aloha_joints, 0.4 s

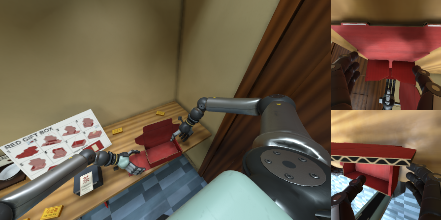R joints 67 73 -92 96 -51 13 -157, 479 -358 882, 11 45 -89, 0 -89 -45, 84, tips 0 -51 145, 23 49 147, 0 50 147, -23 50 147. L joints 61 20 -97 68 -37 25 -56, 501 -78 816, -18 -75 -64, 97 -23 -1, 111, tips 0 66 145, 23 -64 146, 0 -64 147, -23 -64 147. Torso joints 815. Base. Camera 127 -46 1550, 64 -39 -66, -52 -86 0
[1.066, 0.343, -1.702, 1.181, -0.639, 0.429, -0.983, 0.88, 0.000, 0.066, 0.145, 0.023, -0.064, 0.146, 0.000, -0.064, 0.147, -0.023, -0.064, 0.147, 1.167, 1.283, -1.600, 1.683, -0.885, 0.235, -2.738, 0.66, 0.000, -0.051, 0.145, 0.023, 0.049, 0.147, 0.000, 0.050, 0.147, -0.023, 0.050, 0.147, 0.815, 0.000, 0.000, 0.000]

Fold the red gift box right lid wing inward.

[1.065, 0.342, -1.702, 1.177, -0.638, 0.430, -0.984, 0.88, 0.000, 0.065, 0.145, 0.023, -0.063, 0.146, 0.000, -0.064, 0.146, -0.023, -0.065, 0.146, 1.214, 1.215, -1.630, 1.696, -0.881, 0.200, -2.662, 0.66, 0.000, -0.050, 0.145, 0.023, 0.050, 0.147, 0.000, 0.051, 0.147, -0.023, 0.050, 0.147, 0.815, 0.000, 0.000, 0.000]
